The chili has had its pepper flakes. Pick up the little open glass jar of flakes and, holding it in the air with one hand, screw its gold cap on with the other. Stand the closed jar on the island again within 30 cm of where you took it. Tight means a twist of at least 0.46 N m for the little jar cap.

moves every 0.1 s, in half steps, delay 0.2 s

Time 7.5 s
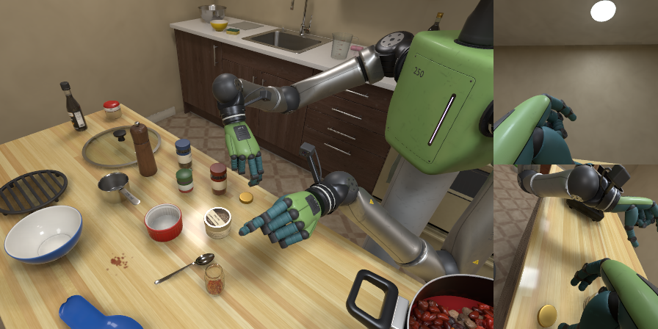C538 R504621397500600500538500408057t515511625i524583626m506583625r490540566l478540559e540607477 L503599332411538475510570570046t515495625i516411626m506457574r490460566l478461560e618647341

hold
R494500488497512493500 L537506507507502497500e525498468
R487498474493528485500t500499500i500501500 L571514514515502496500e550504467
R483498458488544479500 L580516512518502495500e560510491
R476500451484554474500t500498500i500502500m500501500 L567516513515502496500e556512508
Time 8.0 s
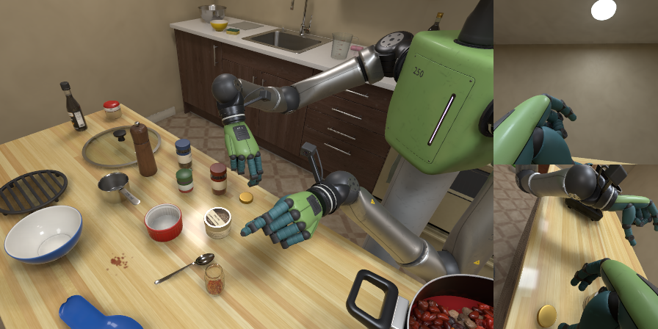C538 R504621395503600499532498405057t515511625i524583626m506583625r490540566l478540559e540608476 L509600333411540477512568573046t515495625i516411626m506457574r490460566l478461560e623648336

R475500446484560471500 L558512511512502496500e550508509
R476500444483564468500t500498500m500502500 L547510509511502498500e541506507
R476500444482564470500 L534508507508500499500
R475500446482562470500i500501500 L524506505504500498500
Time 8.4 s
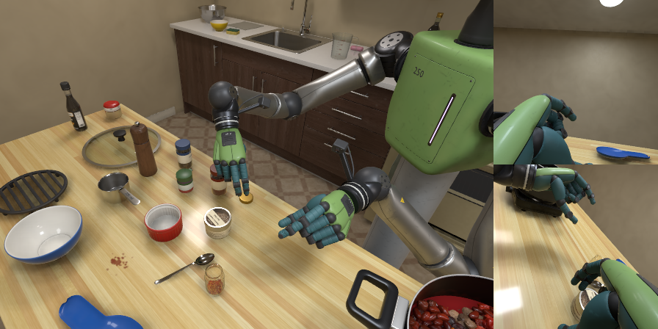C538 R499621384519596482489484402060t515509625i524584626m506584625r490540566l478540559e543613472 L523603336412544483514559579046t515495625i516411626m506457574r490460566l478461560e634650338

R476500444482564470500t500499500m500501500e516522487 L513504502504500498500
R476500444483566468500t500498500i500502500m500502500e511514495 L509502501
R478500445482564470500t500499500e505506496
R480502442482562470500t500499500e509512480
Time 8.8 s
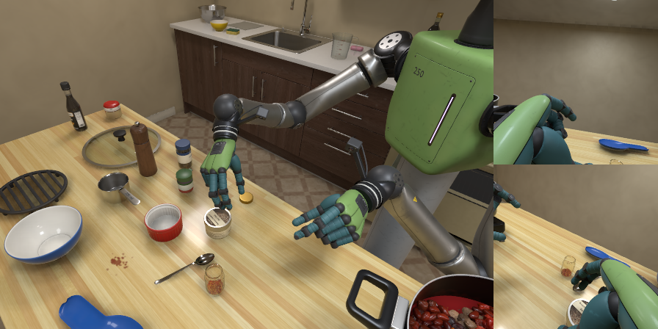C538 R494621371527587458441480422062t515508625i524585626m506586625r490540566l478540559e546617469 L528605337412546485515556582046t515495625i516411626m506457574r490460566l478461560e637650339

R480502442484562471500t500499500e510512468
R482502446484562471500i500501500m500501500e510510461
R486500454486554475500t500499500e515512454
R489500463489540480500
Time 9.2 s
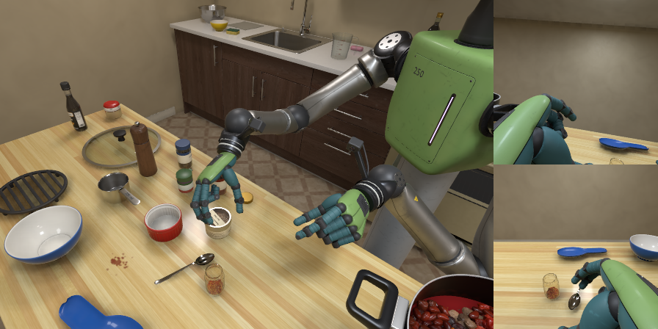C538 R489620358520574436409490460065t515507625i524587626m506587625r490540566l478540559e548619463 L528605337412546485515556582046t515495625i516411626m506457574r490460566l478461560e638650339

R492500477494526488500
R496502488496514495500
hold
hold
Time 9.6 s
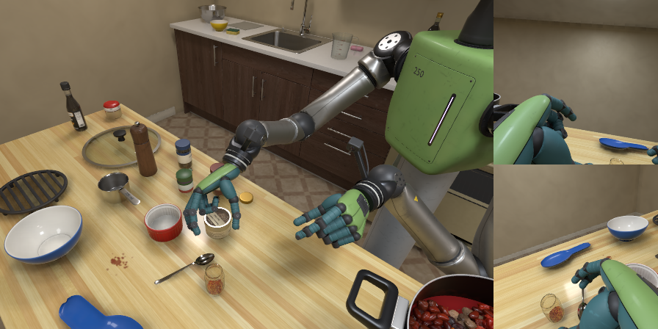C538 R486620351511567427401500485066t515506625i524587626m506588625r490540566l478540559e550621455 L528605337412546485515556582046t515495625i516411626m506457574r490460566l478461560e637650339

hold
R497518483
R493538465
R492548455
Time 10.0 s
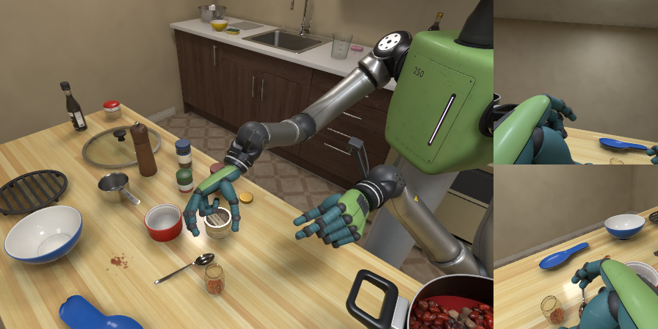C538 R486621350510567426401500487066t515506625i524587626m506588625r490540566l478540559e551622454 L528605337412546485515556582046t515495625i516411626m506457574r490460566l478461560e638650339

R498548454e499490470
R502540460503502500500e491484481
R501530467e490484486
R501516481e495490494
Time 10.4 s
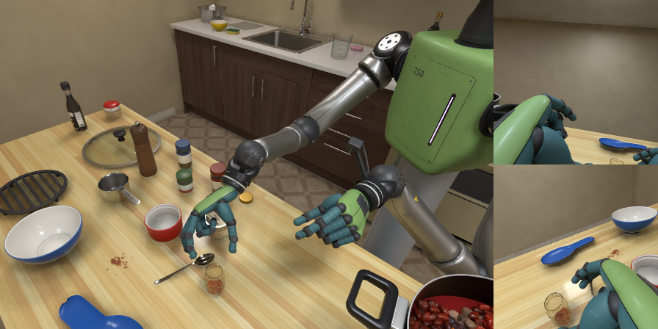C538 R485631340510567426401500486066t515506625i524587626m506588625r490540566l478540559e551620448 L528605337412546485515556582046t515495625i516411626m506457574r490460566l478461560e638650339

hold
R500500500
hold
R501500498
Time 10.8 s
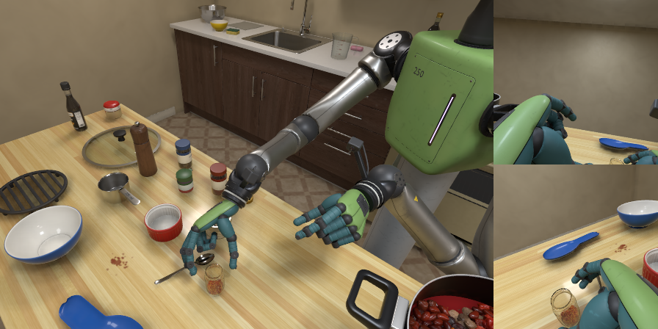C538 R485634337510568427401500487066t515506625i524587626m506588625r490540566l478540559e550618447 L528605337412546485515556582046t515495625i516411626m506457574r490460566l478461560e638650339

R502506494
R502512487t500502500i500498500m500497500e495494497
R504514483t500503500i500499500m500499500e492488497
R502512487t500507500i500497500m500497500r500500498l501500498e493490495
R502510490t500503500i500496500m500496500r500500501l501499500e495492497
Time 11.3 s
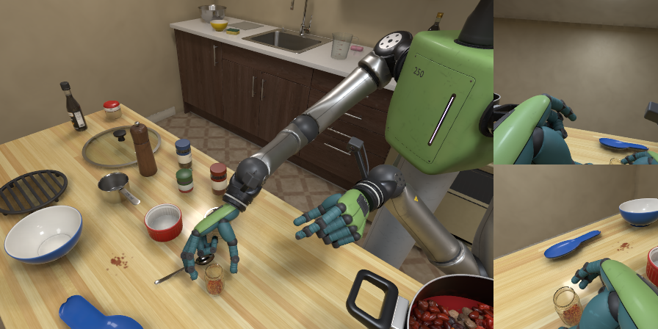C538 R486636335510568427401500487063t515508625i524586626m506586625r490540566l478540559e549617446 L528605337412546485515556582046t515495625i516411626m506457574r490460566l478461560e638650339

R500504493t500503500i500496500m500495500r500500501e493492500
Rt500501500i500500499m500499500l500500501e496494502
Rt500507500i500498500m500498500r500500499l500500499
Rt500500499i500499500m500499500r499500500l500501500
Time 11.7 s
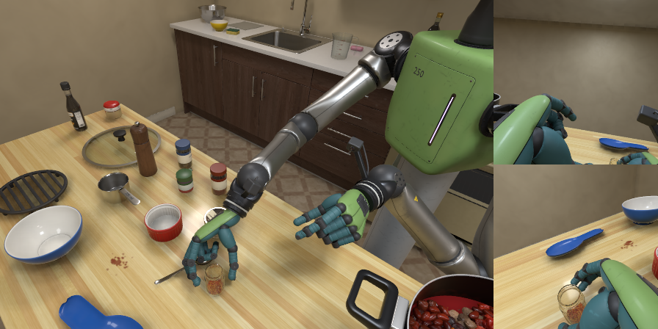C538 R486637333510568427401500487055t515512625i524583625m506582625r490540566l479539559e548615445 L528605337412546485515556582046t515495625i516411626m506457574r490460566l478461560e638650339

Rt500504499i500496500m500496499r500500499l500500499
Rt500501500i500498500m500498500r500500501l500500501
Rt500504500i500495500m500496500
Rt500504500i500495500m501496500
Ri500495500m501496500
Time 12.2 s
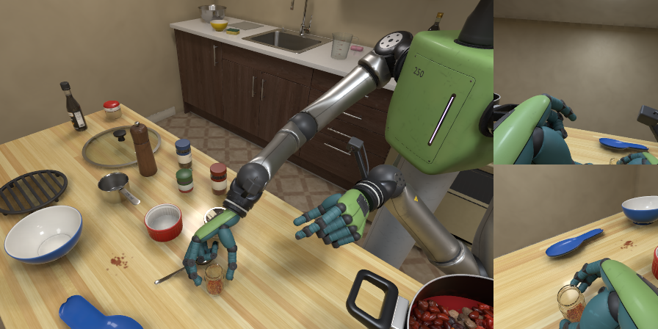C538 R486637333510568427401500487047t515517624i524579625m506579625r490540566l479539560e548615445 L528605337412546485515556582046t515495625i516411626m506457574r490460566l478461560e638650339

Rt500503500i500495500m500496500
Rt500503500i500495500m500496500
Ri500495500m500496500
Rt500499500i500499500m500501500
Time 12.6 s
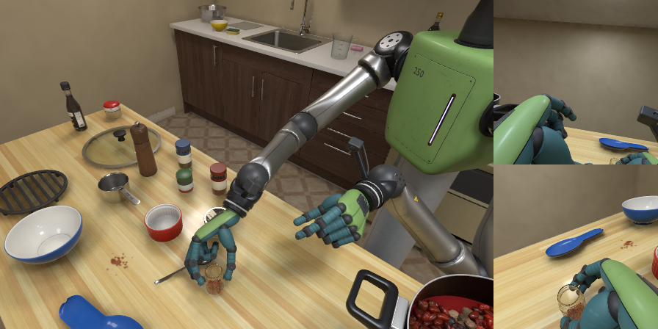C538 R486637333510568427401500487038t515520624i524572625m506573625r490540567l479539560e548615445 L528605337412546485515556582046t515495625i516411626m506457574r490460566l478461560e638650339

Rt500504500i500498500m500499500r500500499l500500499
Rt500510498i499496499m500497499r500500497l501500497
Rt501513498i499494499m500494499
Rr500500497l501501497
Rt501512498i499493499m499493499r500500497
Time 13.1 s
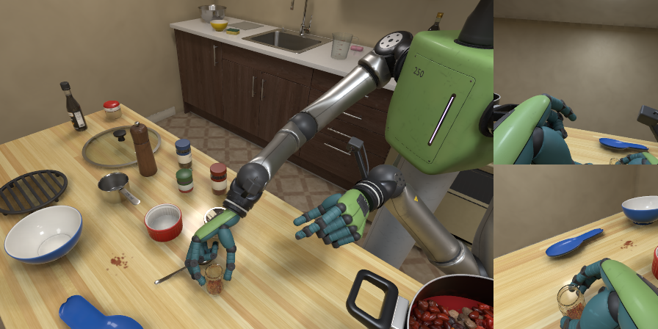C538 R486637333510568427401500487036t515521624i524571626m507573625r490540565l479539558e548615445 L528605337412546485515556582046t515495625i516411626m506457574r490460566l478461560e638650339

Rr500500497l500500498
Rr500500497l500500498
Rm500494498r500500497l500500498
R502498501
R508480506498500499500t501513498r500501497l500501498
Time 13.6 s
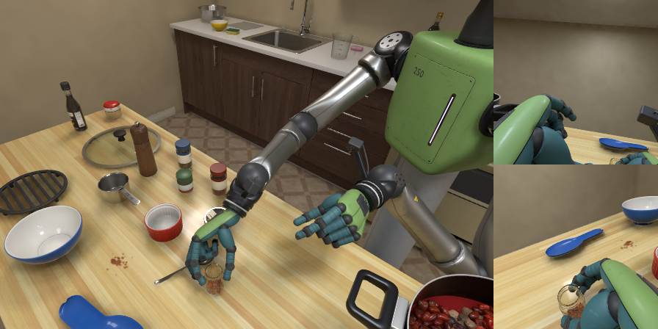C538 R486637333510568427401500487035t515521624i523571626m506572625r490540560l479540554e548615445 L528605337412546485515556582046t515495625i516411626m506457574r490460566l478461560e638650339

R518460515
R533460533
R549474549i500493498r500501499l500501499
R562488558
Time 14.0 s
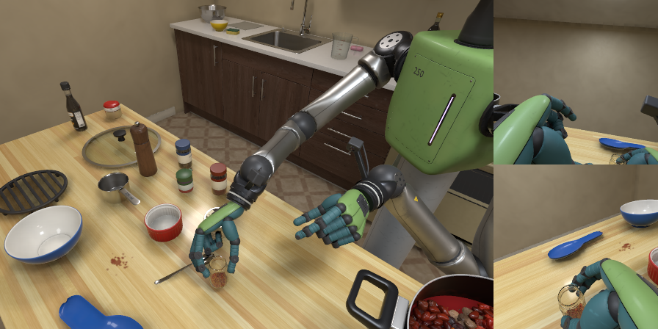C538 R490631337510567426401500487035t515521624i523571626m506572625r490541557l478541552e548617450 L528605337412546485515556582046t515495625i516411626m506457574r490460566l478461560e638650339

R568496560e520534573
R570500564r499502499e521532574
R568502563500498500500e526530570
R559510551e527526558
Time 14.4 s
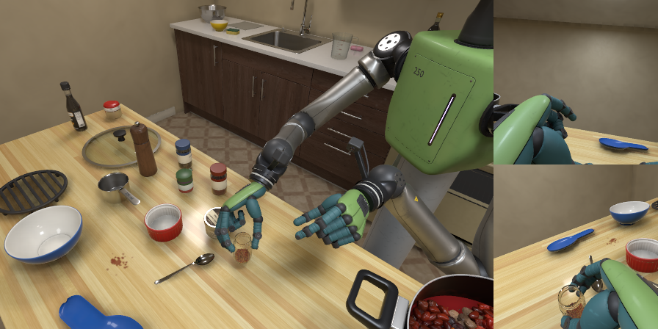C538 R504629350509567426401500488035t515521624i524570625m506572625r490542556l478542551e552625465 L528605337412546485515556582046t515495625i516411626m506457574r490460566l478461560e638650339

R544518538
R532528527
R519532518
R510522510
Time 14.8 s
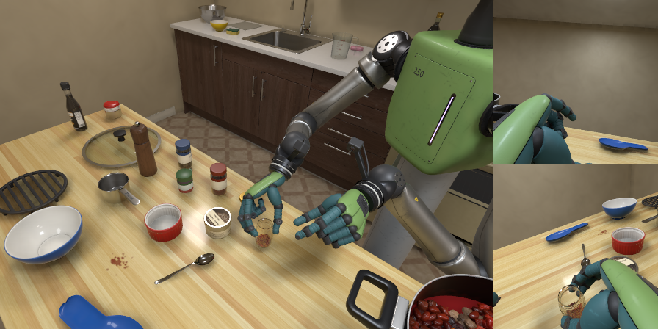C538 R514633359510567426401500487035t515521624i524570625m506572625r490543556l478542551e558630475 L528605337412546485515556582046t515495625i516411626m506457574r490460566l478461560e638650339

hold
hold
hold
hold
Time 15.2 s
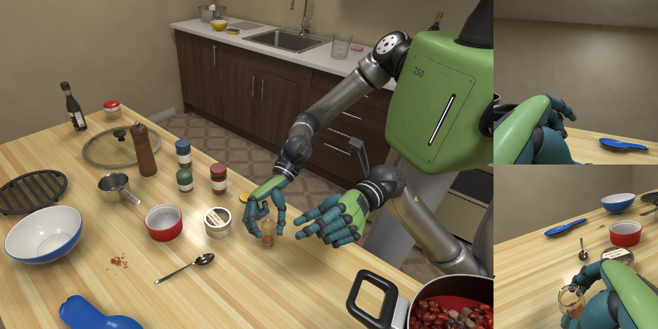C538 R516636360510567426401500487035t515521624i524570625m506572625r490543556l478542551e560632477 L528605337412546485515556582046t515495625i516411626m506457574r490460566l478461560e638650339

hold
hold
R500502500
R500504500
R500508500
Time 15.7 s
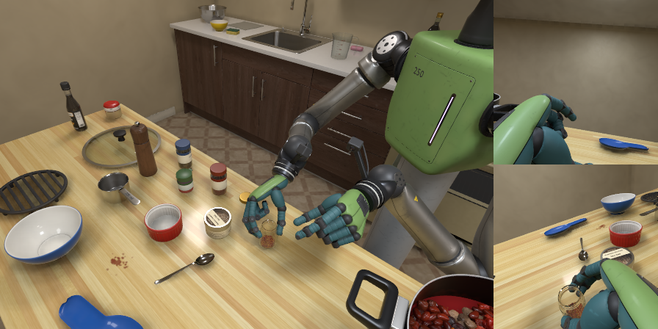C538 R516636360510567426401500487035t515521624i524570625m506572625r490543556l478542551e560631477 L528605337412546485515556582046t515495625i516411626m506457574r490460566l478461560e638650339

R500510500
R500510500
R500508500
R500498500
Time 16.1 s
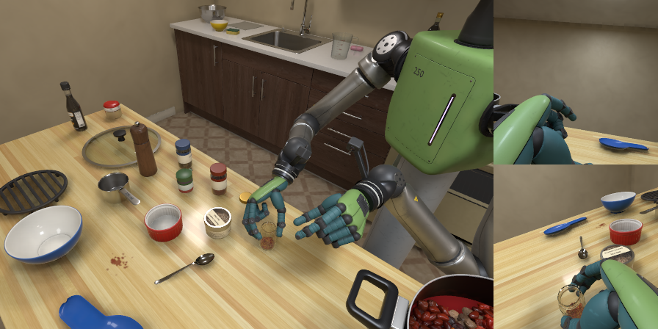C538 R516637360510567426401500487035t516521624i524571625m506572625r490543556l478542551e561632477 L528605337412546485515556582046t515495625i516411626m506457574r490460566l478461560e638650339

hold
hold
hold
hold
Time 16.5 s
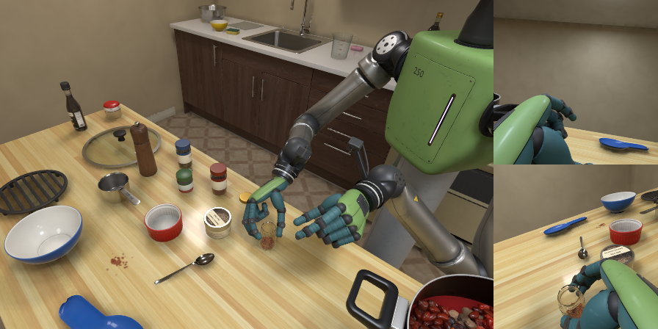C538 R516637360510567426401500487035t515521624i524571625m506572625r490543556l478542551e561632477 L528605337412546485515556582046t515495625i516411626m506457574r490460566l478461560e638650339

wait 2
R500500500t501507498i499496499m500497499
Rt500501500i500499500m500499500
Rt500499500i500501500m500501500
Rt500499500i500502500m500502500
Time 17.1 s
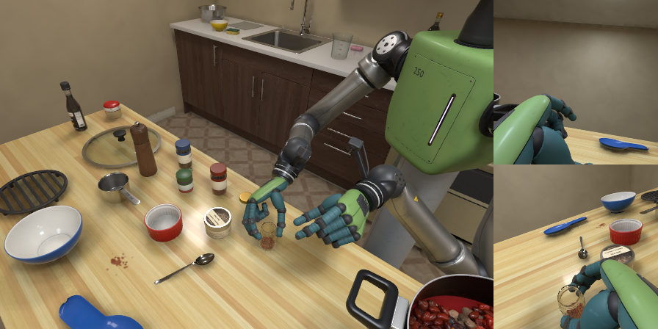C538 R516637360510567426401500487036t515520624i524571625m506572625r490543556l478542551e561632477 L528605337412546485515556582046t515495625i516411626m506457574r490460566l478461560e638650339

Rt500499500i500502500m500502500
Rt500498500i500503500m500503500
Rt500493500i500508500m500507500r500499502l500499501
Rt500491500i500510500m500509500r500498506l501498505
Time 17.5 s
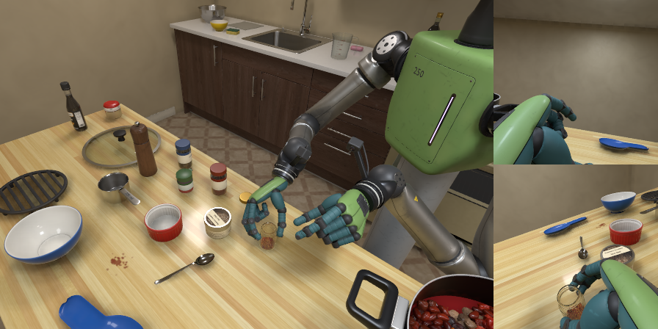C538 R516637360510567426401500487041t515518624i524574625m506574625r490543556l478542551e561632477 L528605337412546485515556582046t515495625i516411626m506457574r490460566l478461560e638650339

Rr500499505l500499503
Rl501498503
Rt500499500r500500502l501498503
Rr500500502
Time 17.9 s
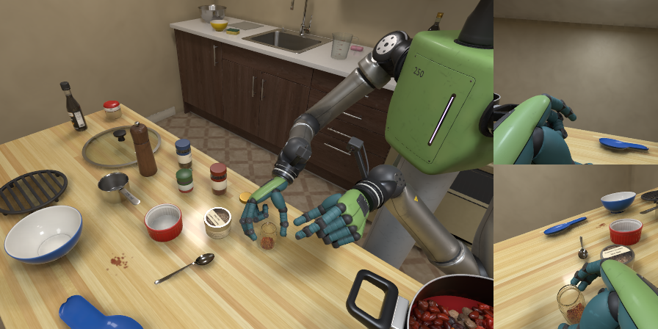C538 R516637360510567426401500487058t515510624i524583625m506583625r490541561l478539556e561632477 L528605337412546485515556582046t515495625i516411626m506457574r490460566l478461560e638650339

R499492509499498502500r500500502
R496474527500494503500r500500502l500500501
R492458543502490504500r500500502
R489452554504486505500l500501501
R488458552506476512500r500499501
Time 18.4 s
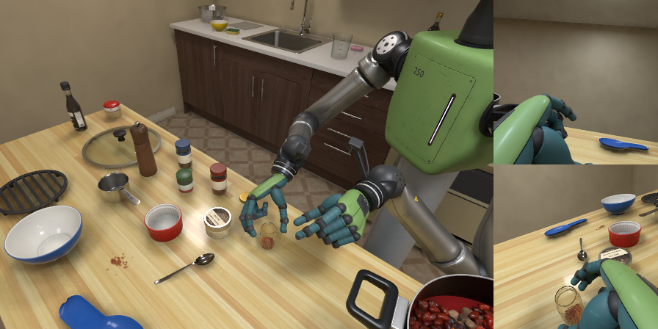C538 R515633364511567427401499484059t515510624i524583625m506583625r490541564l479538558e558629483 L528605337412546485515556582046t515495625i516411626m506457574r490460566l478461560e638650339

R488472541512458521500r500499501l500501501
R488484531515444528500
R485488531516438529500
R483488535518436530500
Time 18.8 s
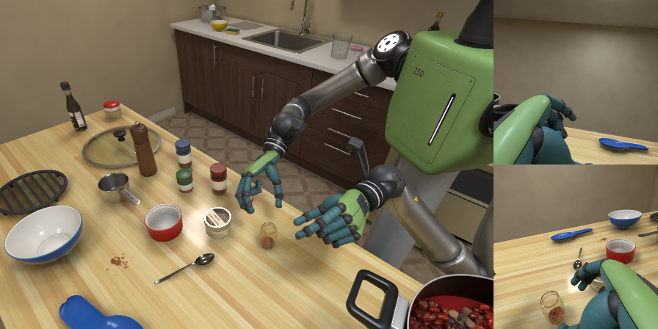C538 R513626374519574436409489460059t515510624i524583625m506583625r490540566l478539559e550616495 L528605337412546485515556582046t515495625i516411626m506457574r490460566l478461560e638650339

R481490533517436532500
R484490533515436530500t500501500
R487490532515436530500
R485490531516434533500 L501508506507502497500
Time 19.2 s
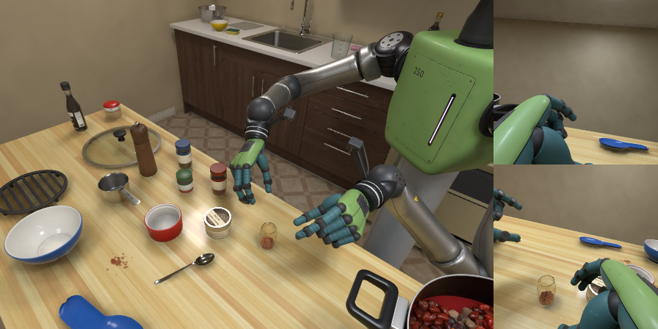C538 R510624383526587458442480421059t515510624i524583625m506583625r490540566l478539559e543602499 L528605337412546485515556582046t515495625i516411626m506457574r490460566l478461560e638650339

R486492530517434532500 L507522517521502495500e505504513
R488492531517436532500i500499500 L512538528535504493500e505502506
R489492534517436532500 L514550539544506489500e507500497
R491494530516442529500 L516556543548508487500e511500498
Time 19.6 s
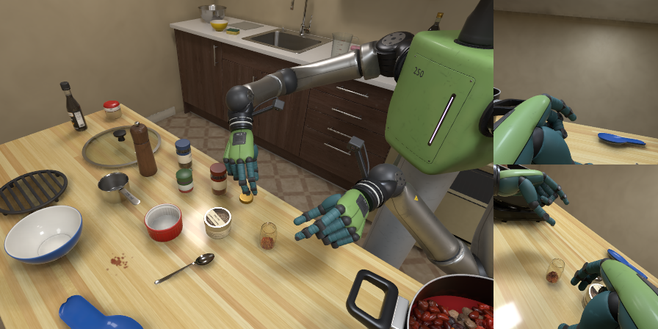C538 R507622391519596482490484402058t515510624i524583625m506583625r490540566l478539559e538596494 L529608340413549491517546587046t515495625i516411626m506457574r490460566l478461560e638650341

R493496524513452524500 L516556540548508487500e512500496
R495496518510464517500 L513548534542506488500e513500502
R495498511508480510500 L510534524530504492500
R498500506504490505500 L506520516518504495500
